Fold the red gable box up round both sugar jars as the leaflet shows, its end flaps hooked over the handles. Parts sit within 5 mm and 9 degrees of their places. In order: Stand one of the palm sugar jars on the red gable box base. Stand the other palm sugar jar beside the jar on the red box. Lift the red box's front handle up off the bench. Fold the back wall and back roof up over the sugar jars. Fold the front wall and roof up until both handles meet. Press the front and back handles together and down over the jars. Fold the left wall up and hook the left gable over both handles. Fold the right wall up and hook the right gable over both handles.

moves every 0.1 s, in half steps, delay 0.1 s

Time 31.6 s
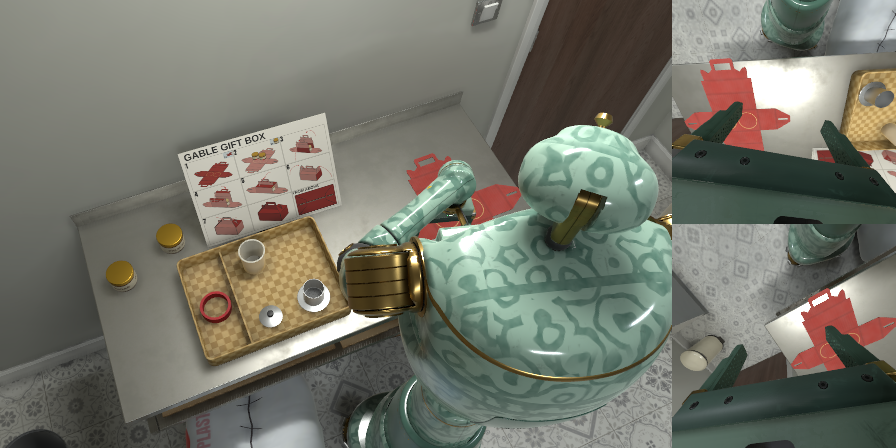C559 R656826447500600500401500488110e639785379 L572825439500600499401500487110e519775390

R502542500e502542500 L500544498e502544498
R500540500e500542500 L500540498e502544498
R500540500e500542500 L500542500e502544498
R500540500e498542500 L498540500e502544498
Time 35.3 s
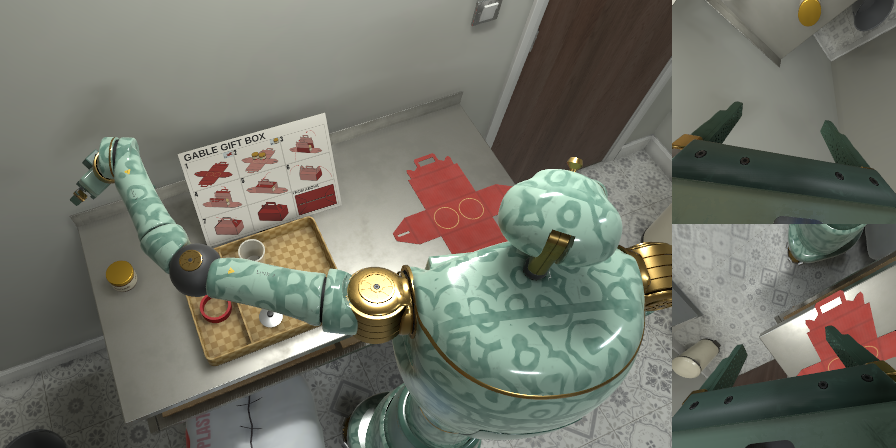C559 R656848447500600500401500488110e638810379 L371776437446579528451497413110e446736367

L467478464508492503500
hold
L500500500
hold
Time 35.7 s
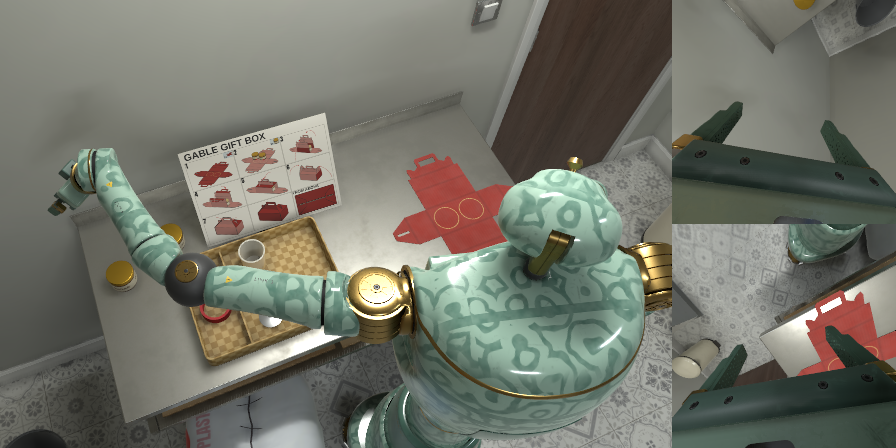C559 R656849447500600500401500488110e638810379 L365772431443577529456501410110e445734362

hold
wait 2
L502498500
hold
hold
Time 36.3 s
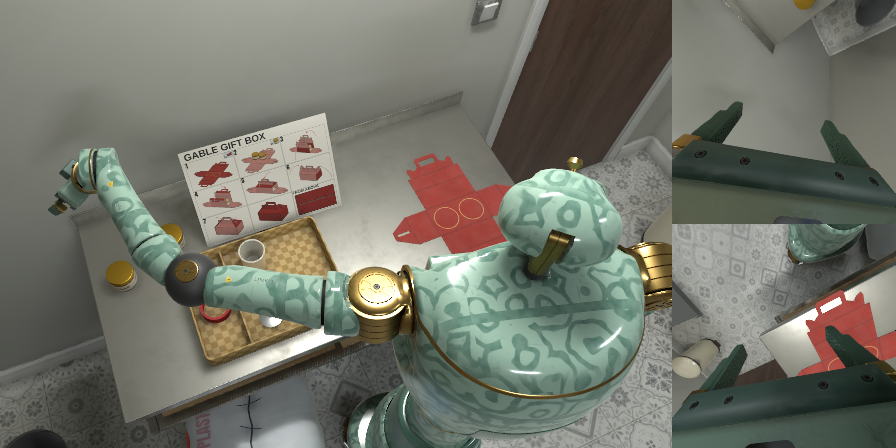C559 R656849447500600500401500488110e638810379 L365772431443577529456500410110e445734362

hold
R498496504502498500500
R491488519504490502500
R479470544512476503500
R465450573520458502500
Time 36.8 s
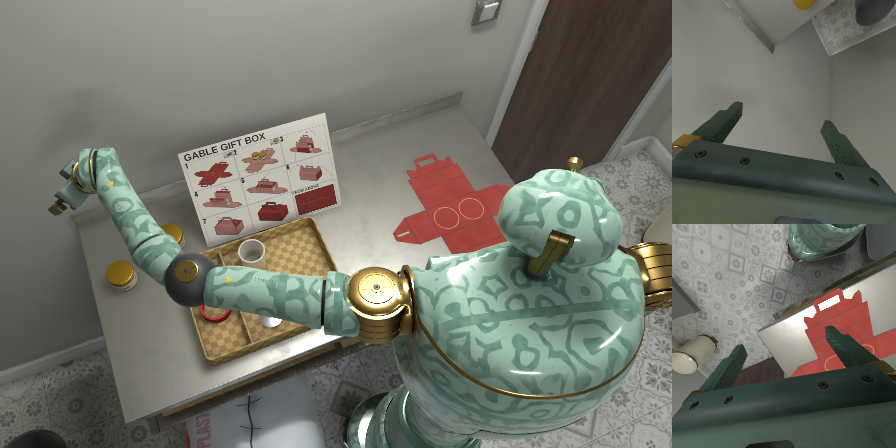C559 R655847450499600503402500482110e638810380 L365772431443577529456500410110e445734362

R453426594526440502500e528486556
R436404609532424500500e538480571
R422384612538410495500e540470581
R412368605539396491500e545460589
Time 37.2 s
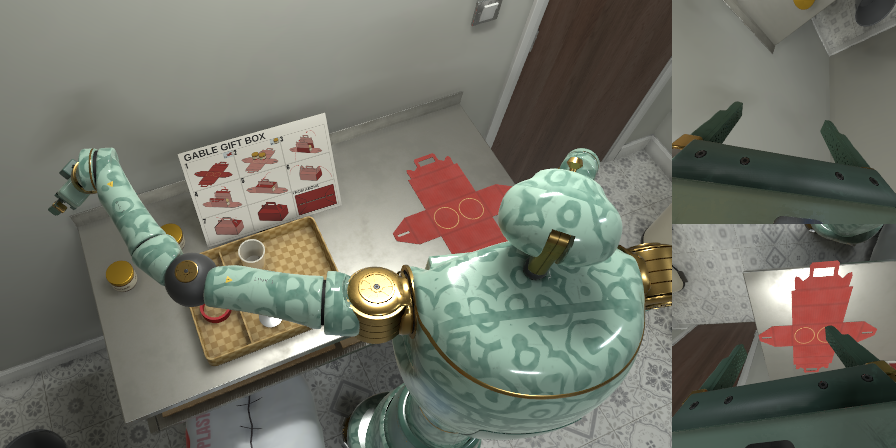C559 R643830471493598521421508440110e643807391 L365772431443577529456500410110e445734362

R405360592541384483500e551446594
R405358571542376473500e557434596
R413366547539372465500e561420594
R427382522533372457500e565408585
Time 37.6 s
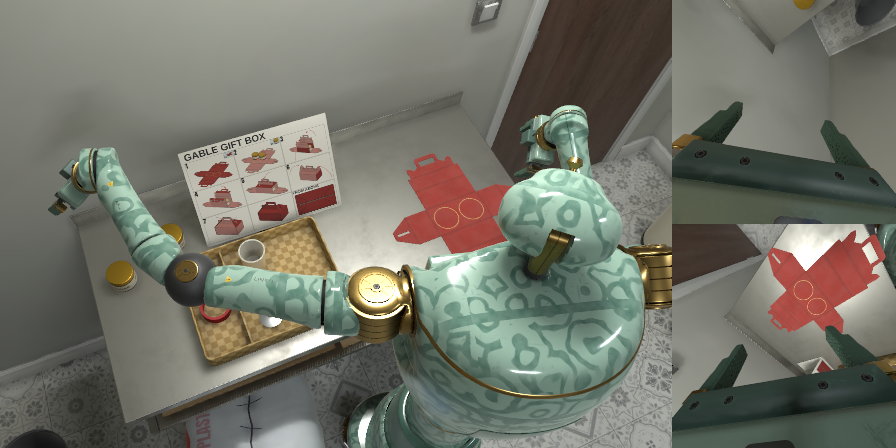C559 R623801489482591538496538408110e653796412 L365772431443577529456500410110e445734362

R448402502528374450500e566398575
R471422488520378446500e569388563
R500442478512386445500e574384547
R528456474502394446500e573382531
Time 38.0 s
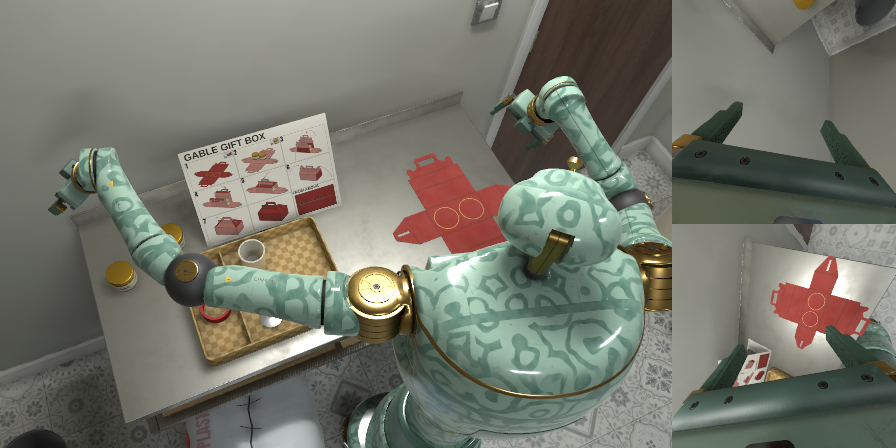C559 R613782489482591537581535453110e667775428 L365772431443577529456500410110e445734362

R550468470494406450500e569388515
R566474467487416457500e566394501
R577480464481428465500e565404487
R581482462478440474500e557416480
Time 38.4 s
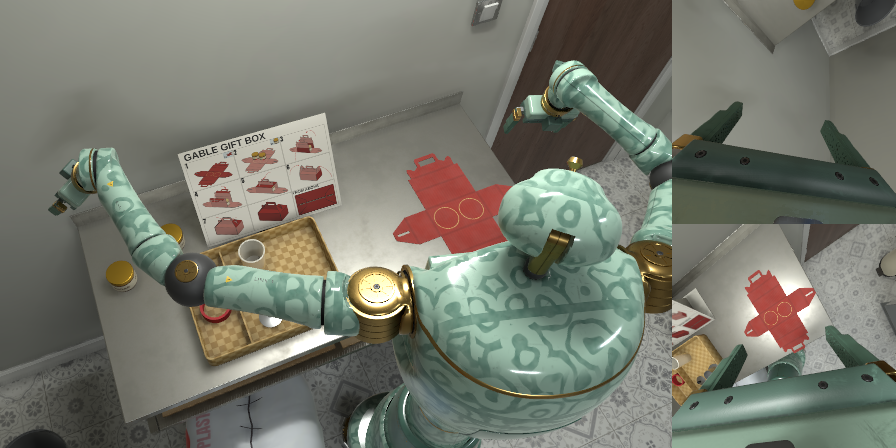C559 R624775482494597524599502515110e681751432 L365772431443577529456500410110e445734362

R577486462477450482500e550428474
R569486463477458488500e542440473
R560486465479466494500e538450471
R548488470484474497500e532462473
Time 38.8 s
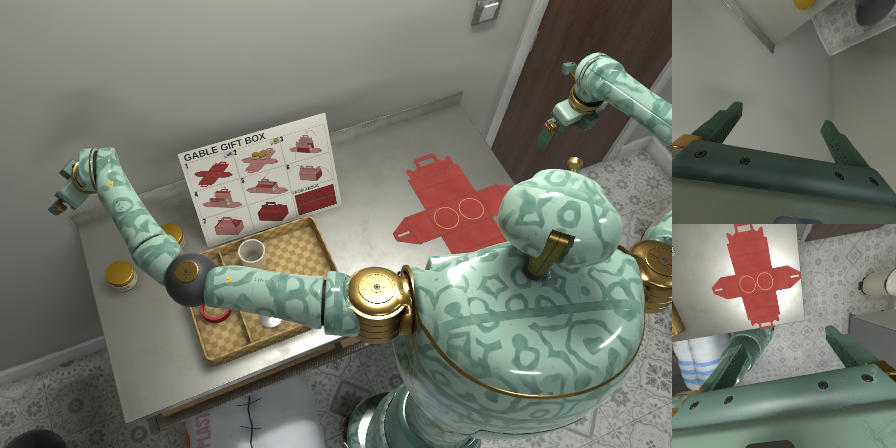C559 R639772475501600508587495549110e692736427 L365772431443577529456500410110e445734362

R536492477488482501500e523478480
R523494484492490501500e515486487 Le498498500
R512498493496496500500e504492496
R504500498498498500500e502496498
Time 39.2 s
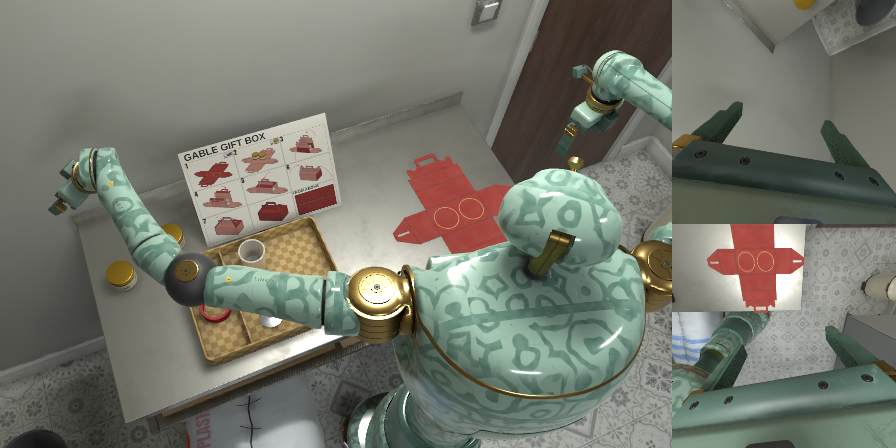C559 R646771470500600501580500560110e698730422 L365772431443577529456500410110e445734362

hold
hold
hold
R500500498
R500504498 L500504500
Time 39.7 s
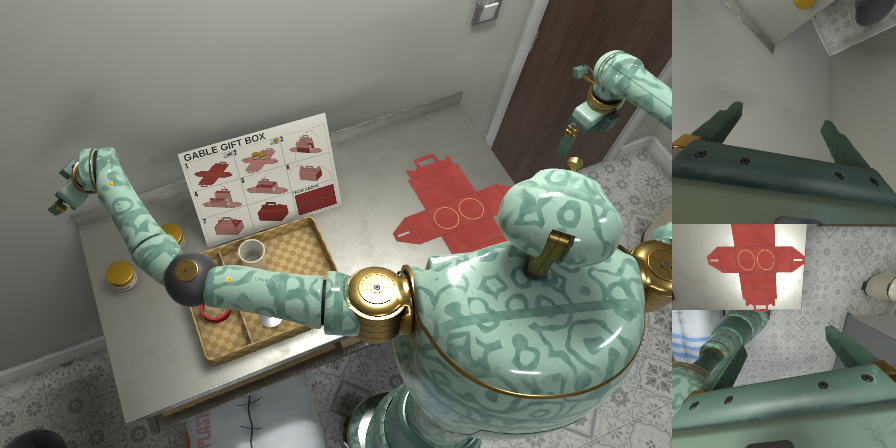C559 R646771470500600500580500560110e698729422 L365772431443577529456500410110e445734362

R500512500e500516502 L500512500e500516500
R500520500e498526502 L502520500e500526500
R500526500e498532502 L500524500e500532500
R500530500e500534504 L500530500e500536500
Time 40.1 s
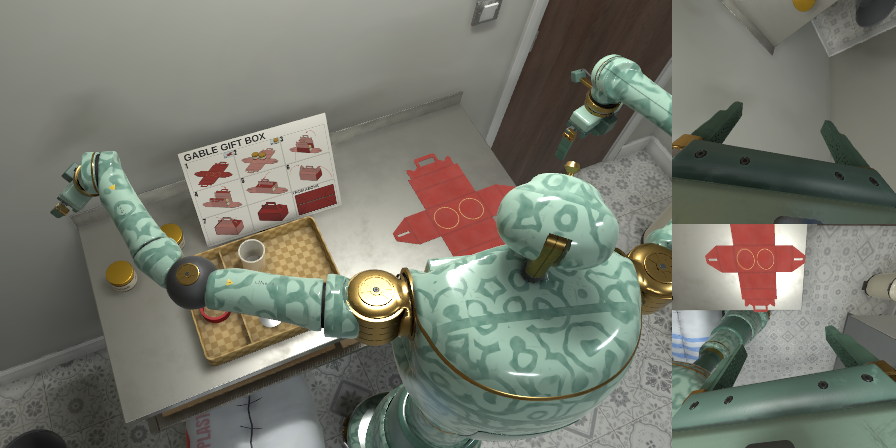C559 R646774470500600500580500560110e698732422 L365775431443577529456500410110e445737362

R500536500e500542502 L500538498e500542500
R500542498e500548502 L500542498e500550498
R500550498e500552502 L500548500e500552500
R502556500e502554502 L500554500e500552498
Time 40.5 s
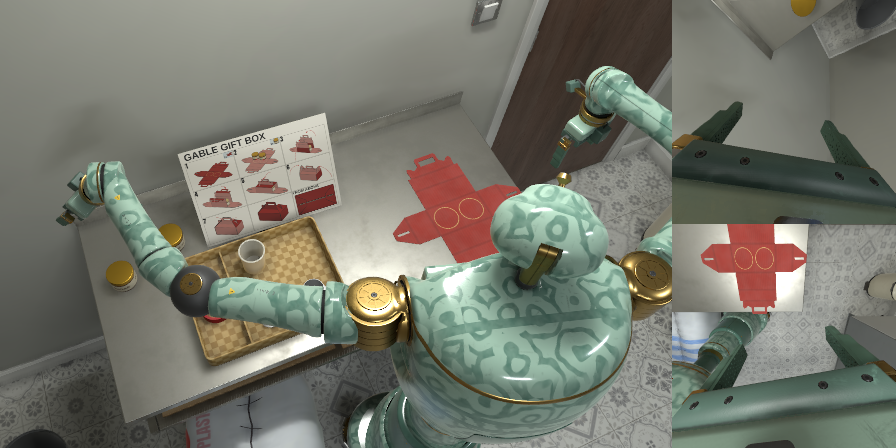C559 R646783470500600500580500560110e698741422 L365784431443577529456500410110e445746362

R502558500e502554502 L500556500e500552498
R500552500e500552504 L500552498e498550498
R500544500e500546504 L500544500e498546498
R500544498e500546504 L502544500e498546500
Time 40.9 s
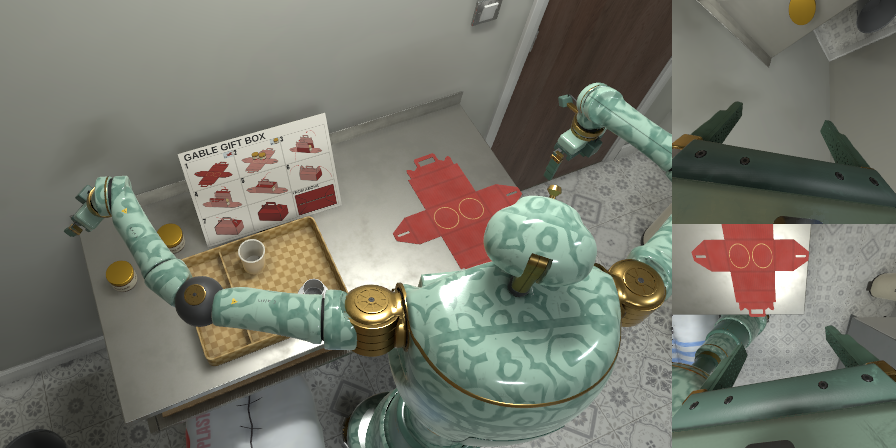C559 R646795471500600500580500560110e698753423 L365796431443577529456500410110e445757362

R500546498498500500500e500548504 L502546500e498548500
R500544500e500546504 L500544500e498546500
R500540500e502544504 L500540500e498544500
R502542500e502546504 L500542500e498544498
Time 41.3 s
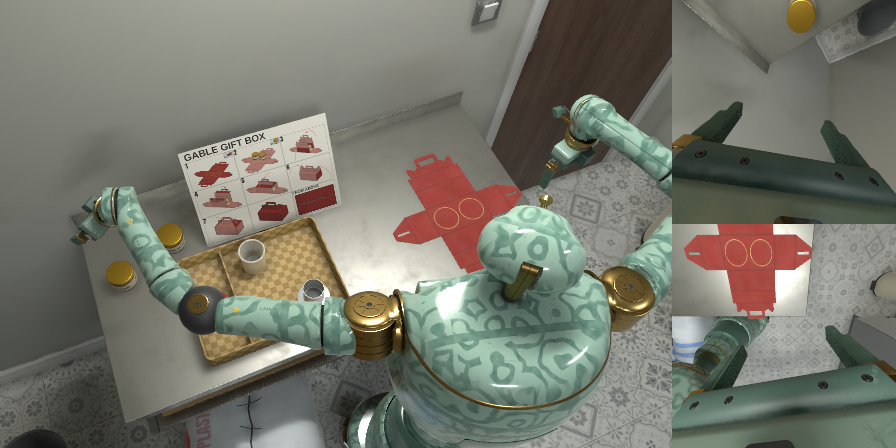C559 R646805470500600499580500560110e698763424 L365806431443577529456500410110e445767361

R502544500e502548504 L500544498e498544498
R500546500e502548504 L500546498e498544498
R500544500e502544504 L500544500498500500500e498544500
R500546500e504546504 L500544500e498544500
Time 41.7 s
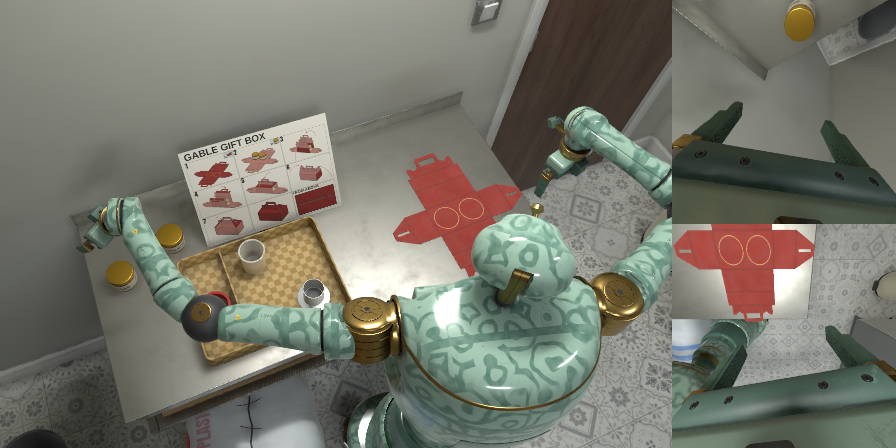C559 R646814471500600499580500560110e699773424 L365816431443577528456500410110e444776361

R500546500e504548504 L502544500e498544498
R500548498e502550504 L502548500e498546496
R500544498e502546504 L500544500e498542498
R500540500e502542504 L500540500e498538498
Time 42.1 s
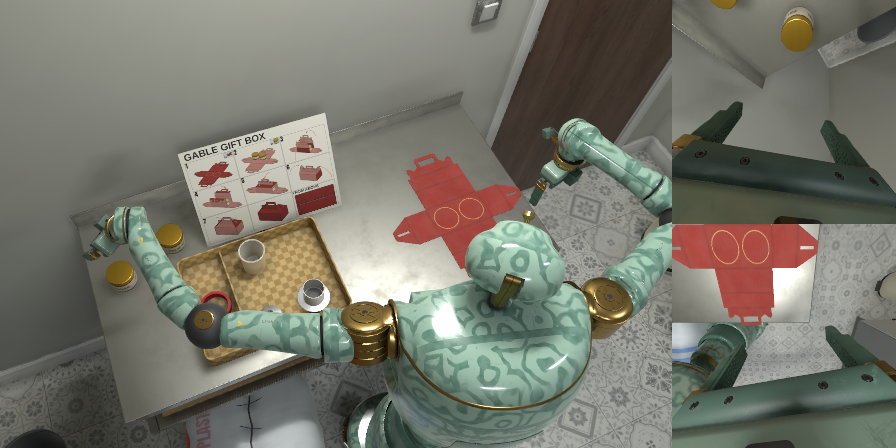C559 R646824471500600499580500560110e700783425 L365826431443577528456499410110e444786361

R500540500e502542504 L500538500e498536498
R502536500e502538504 L500536500e498534498
R500536500e504538504 L500534498e498532498
R500536498e502538506 L500536498e498534496
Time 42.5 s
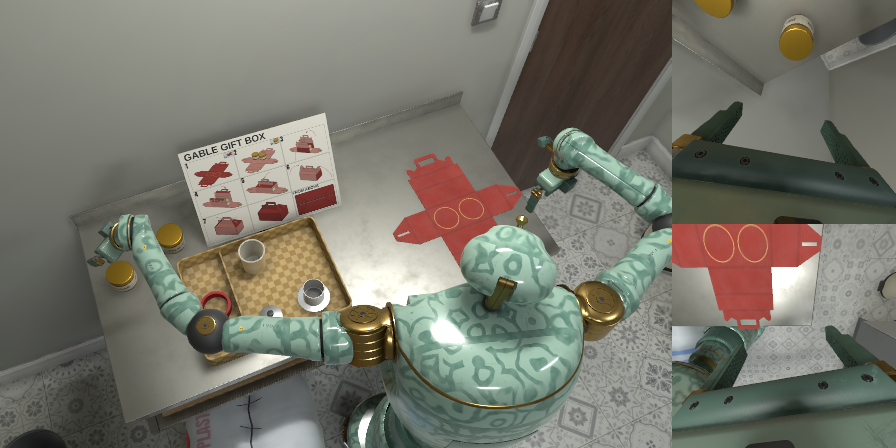C559 R646832471500600499580500560110e700792426 L365834431443577528456500410110e443794361

R500540498e504542506 L500542500e498536498
R500542500e504544506 L500542500e498536498
R500544500e504546506 L500544500e498536498
R502542500e504544506 L502542500e498534498
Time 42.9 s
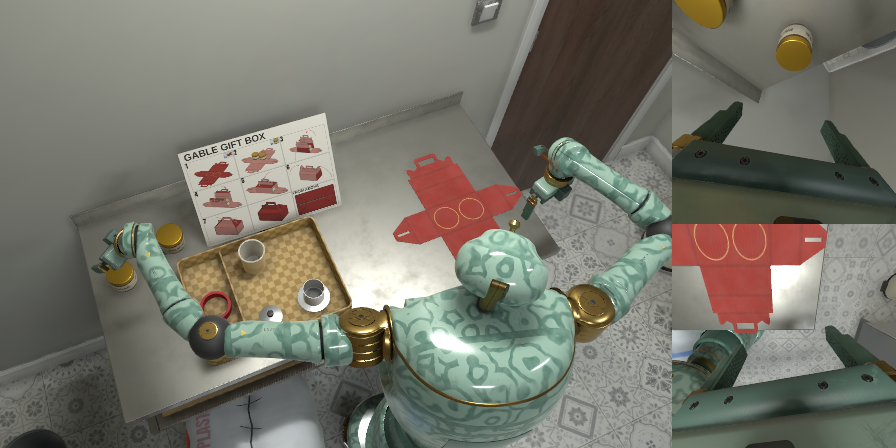C559 R646842471500600499580500560110e701801427 L365843431443577528456499410110e443801360

R502542500e504544506 L500540498e500532498
R500536500e502540506 L500536498e500530498
R500532500e502536506 L500532500e498528498
R500532498e504536506 L500534500e500524498
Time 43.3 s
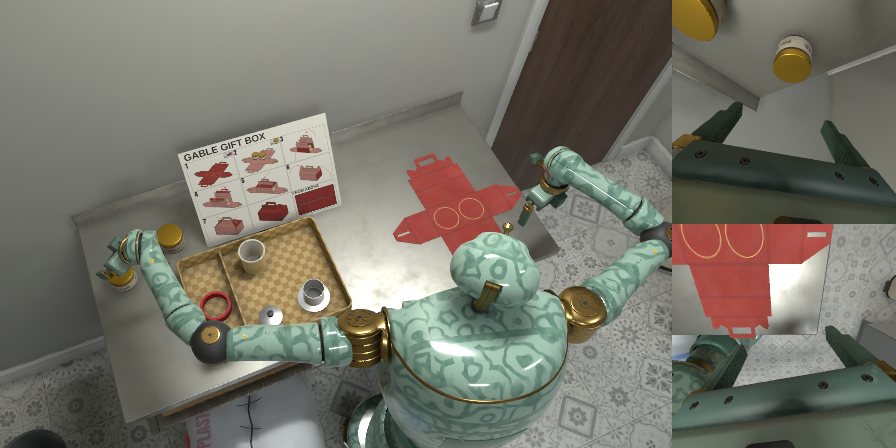C559 R646850471500600499580500560110e702810429 L365851431443577528456499410110e443808360

R500532498e504534506 L500532500e500522498
R500538498e504538506 L502536500e500524500
R500538500e504540506 L502536500e500524498
R500534500e504538506 L500534498e500522498
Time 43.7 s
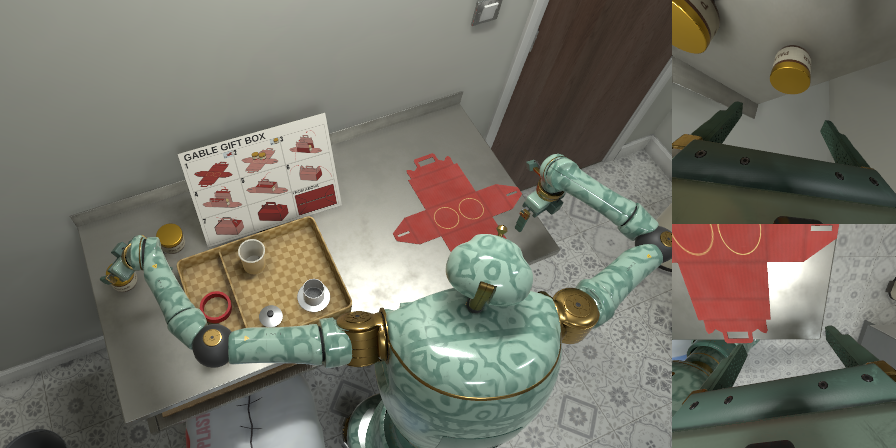C559 R646858471500600499580500560110e703818430 L365859431443577528456499410110e443813360

R502532498e504536506 L500532498e500520500
R502534498e504538506 L500532498e502520500
R500532500e504536506 L500532500e502520502
R500526500e505532508 L500526500e502516500
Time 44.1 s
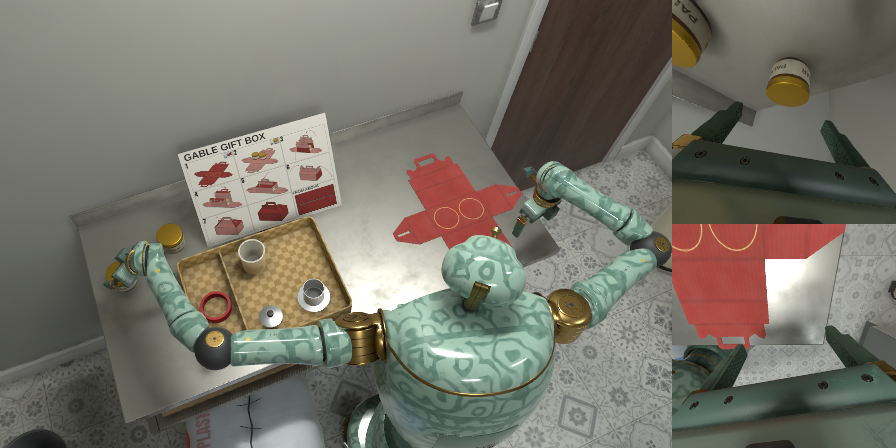C559 R646865471500600499580500560110e704826431 L365866431443577528456499410110e443818360

R500518498e503528508 L502520498e504512500
R500512498e502524506 L502512498e504506500
R500506498e502510500 L500504498502500500500e504500500
Re500502500
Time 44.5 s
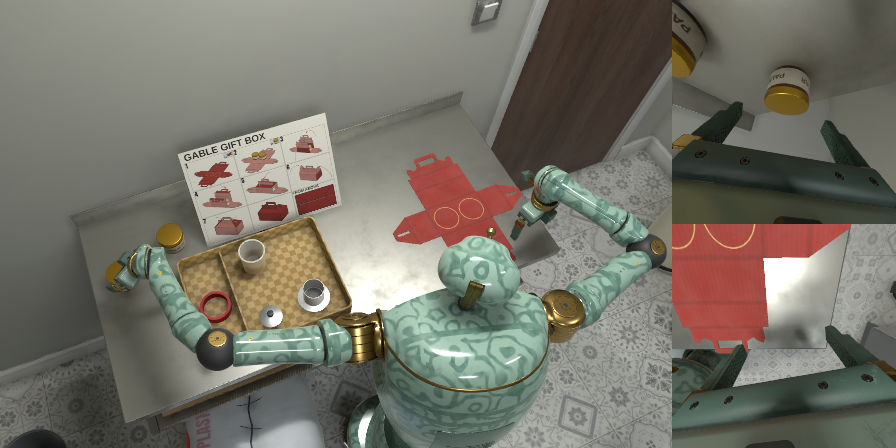C559 R646868471500600500580500560110e704832432 L365869431443577528456500410110e443820360

hold
R500500498500500500500
hold
hold
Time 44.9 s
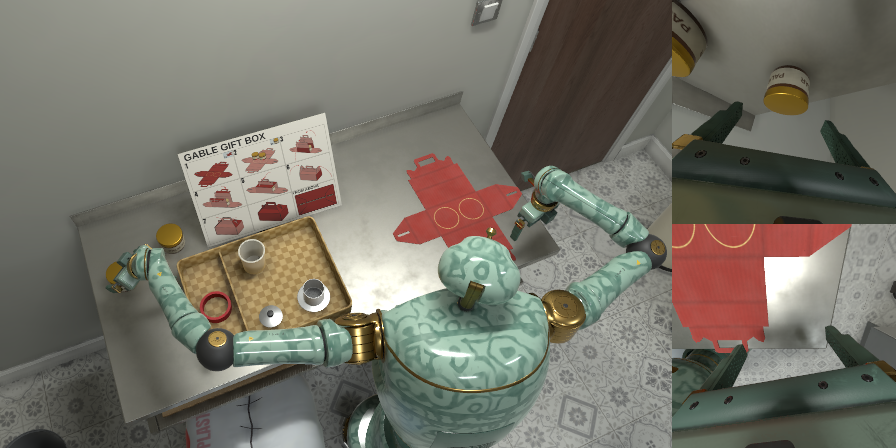C559 R646868470500600500580500560110e704832432 L365869431443577529456500410110e443820360

Le500508498
Le498518498
Le498520498
Le498520498
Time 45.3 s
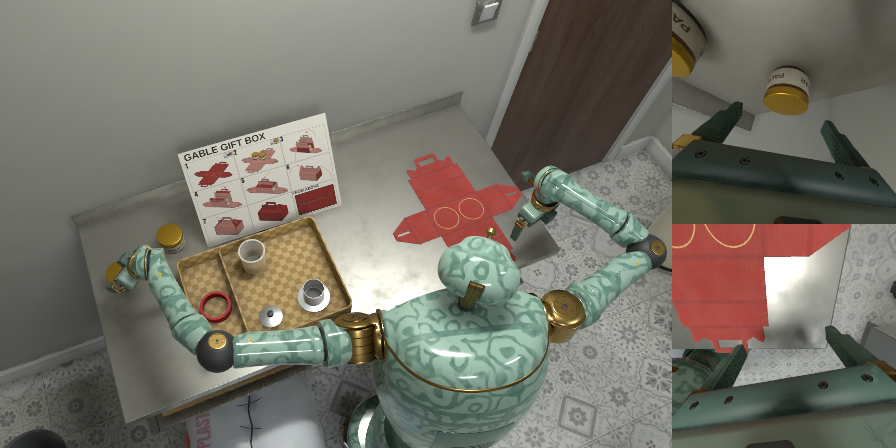C559 R646868470500600500580500560110e704832432 L365870431443577529456500410110e443822360

L500500498e498518498
Le500518496
hold
Le500516498
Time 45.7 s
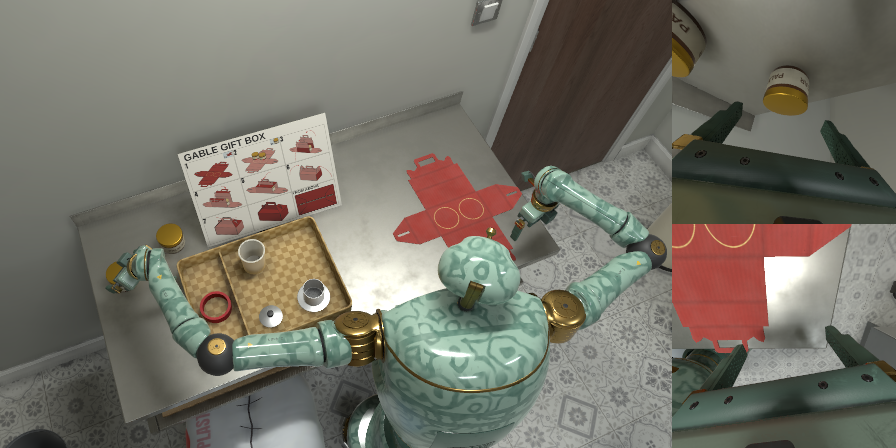C559 R646868470500600500580500560110e704832432 L365869431443577529456500410110e443826359

hold
Le498518498
R502500500
Le498512500
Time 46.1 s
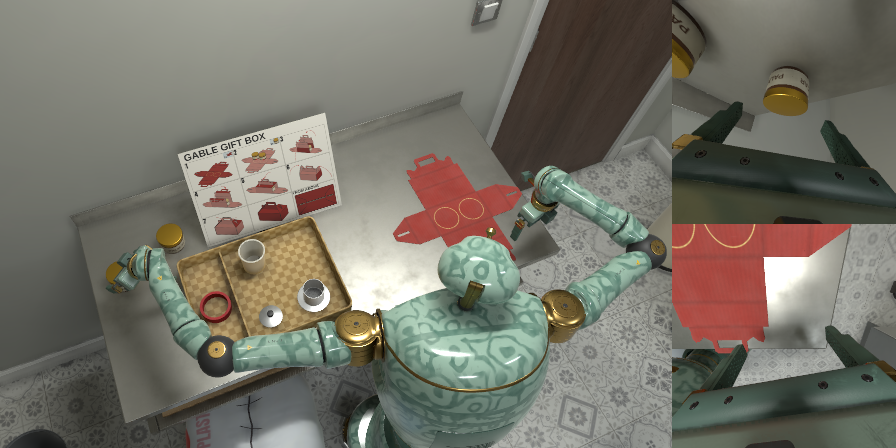C559 R646868470500600500580500560110e704832432 L365869431443577529456500410110e443829359

hold
hold
hold
L488520503
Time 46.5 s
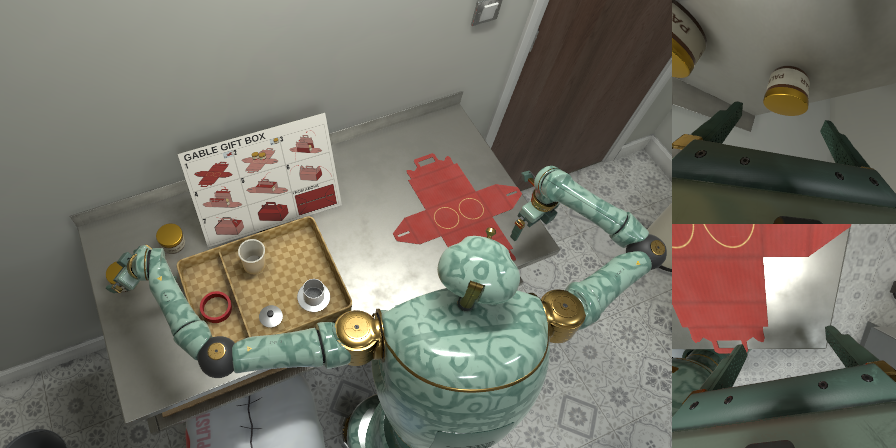C559 R646868470500600500580500560110e704832432 L365870431443577529456500410110e443830359

L475540510
L467554515
L465556515
L469548512
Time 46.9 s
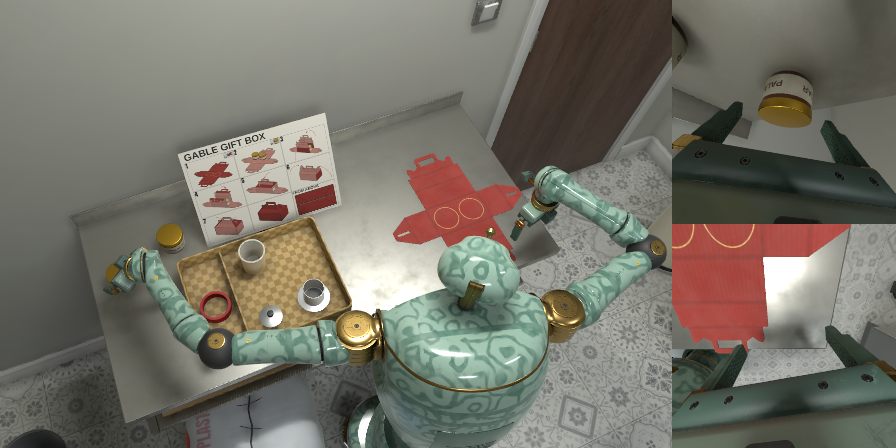C559 R646868470500600500580500560110e704832432 L360878433443577528455500410110e442831365

L477536508500500502500
L488518505
L496504500
hold
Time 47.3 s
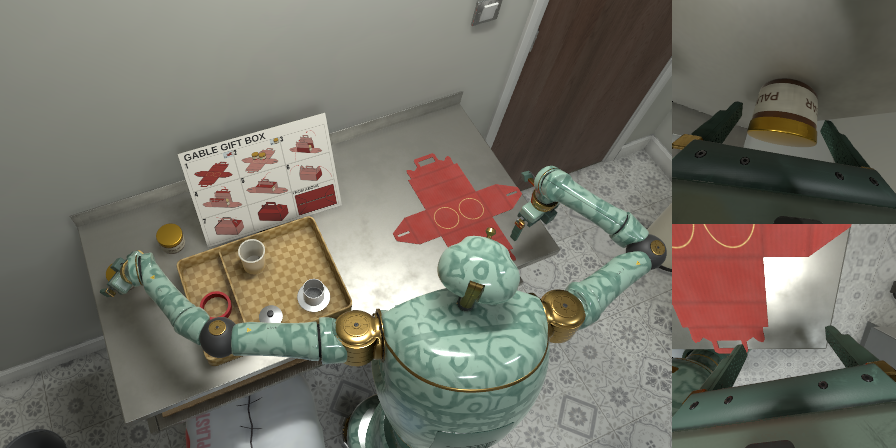C559 R646868470500600500580500560110e704832432 L355885435442577529455500410110e442833372

L500498498500500500460
L500500500500500500460
L500500500500500500467
hold
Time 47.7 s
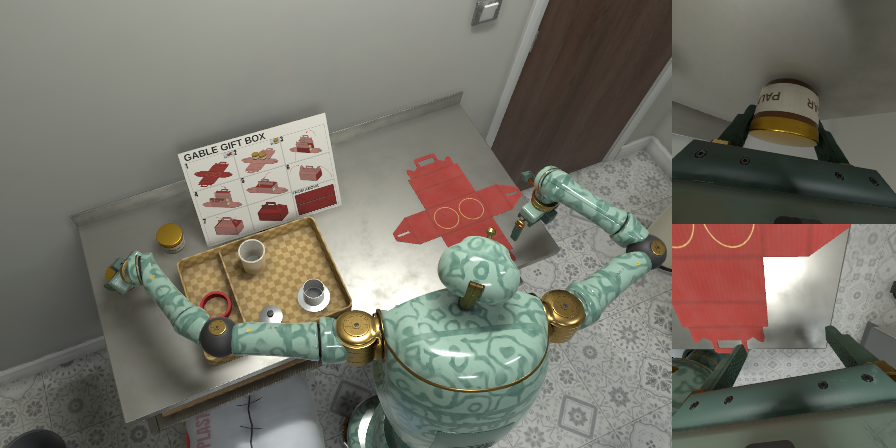C559 R646868470500600500580500560110e704832432 L355885435442576529455500410073e442833372

hold
hold
L502496498
L502482498
L500464500
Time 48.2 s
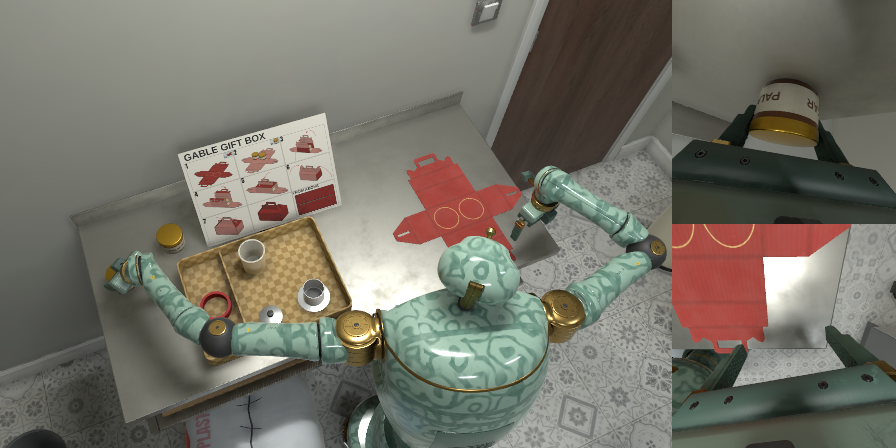C559 R646869470500600500580500560110e704832432 L355884435442577528455500411073e442833372

L500448500
L502440498
L502448498
L500462500
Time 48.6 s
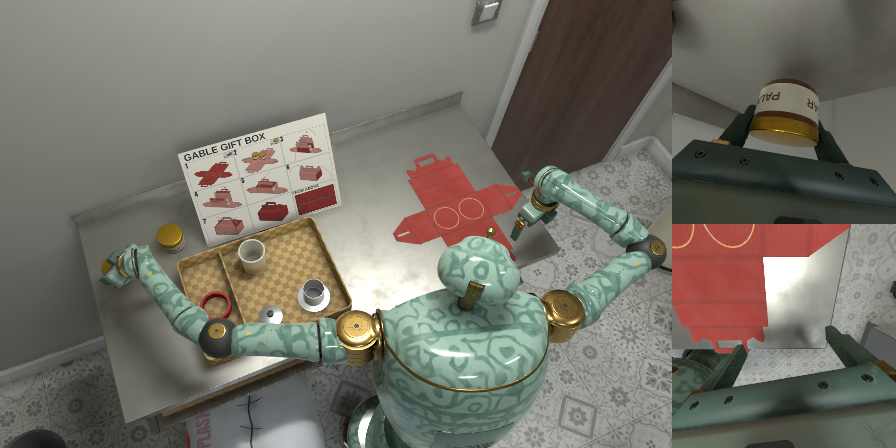C559 R646868470500600500580500560110e704832432 L356874435442577529455500411073e442832371

L500480500
L500492500
hold
hold
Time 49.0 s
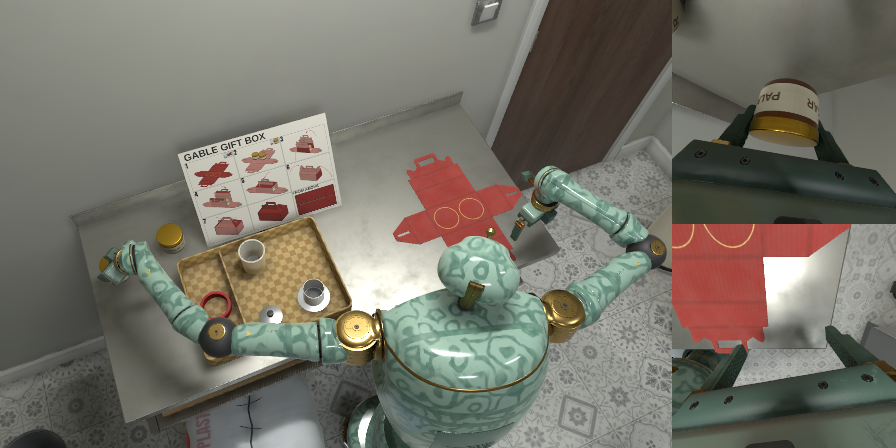C559 R646868470500600500580500560110e704832432 L355870435442577528455500410073e442831371

L510472503500506500500
L523446506500514500500
L549432512500522500500
L574436520500526500500
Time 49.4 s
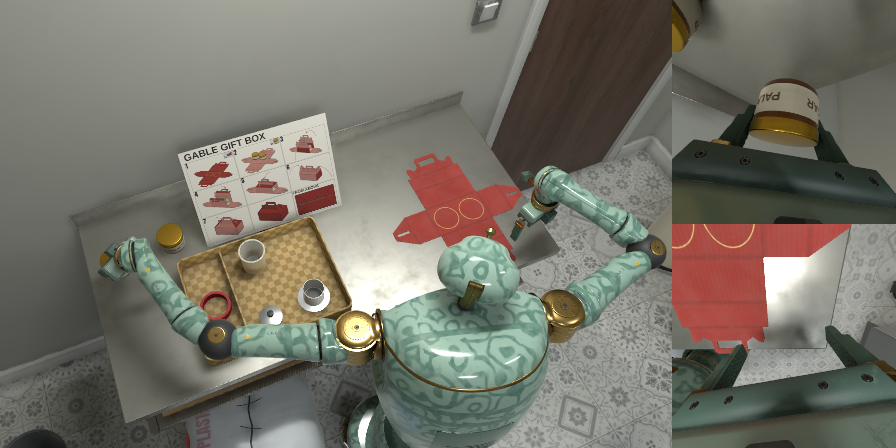C559 R646868470500600500580500560110e704832432 L359863436444577532449500414073e442831370

L594458527500526500500
L609480530500526500500e504504448
L613494529500524500500
L615498529500524498500
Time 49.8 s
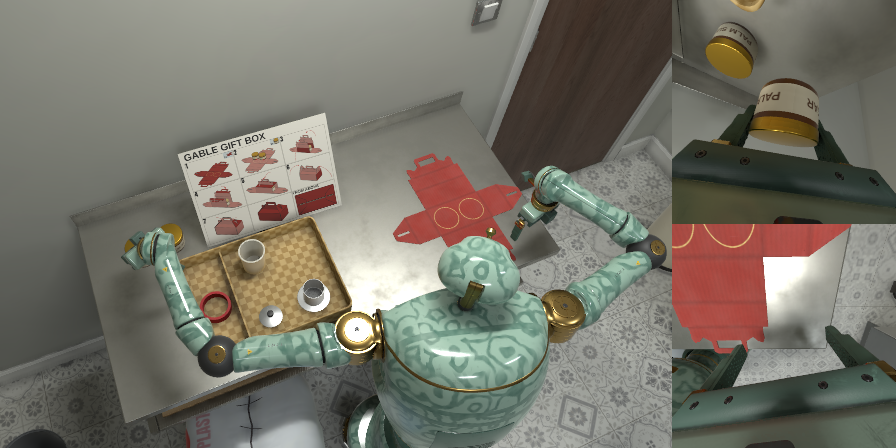C559 R646868470500600500580500560110e704832432 L379856442450576542434499424073e443830360

L615502529500524498500
L615502531500524498500
L615500531500524498500
L615500529500522498500e500504498
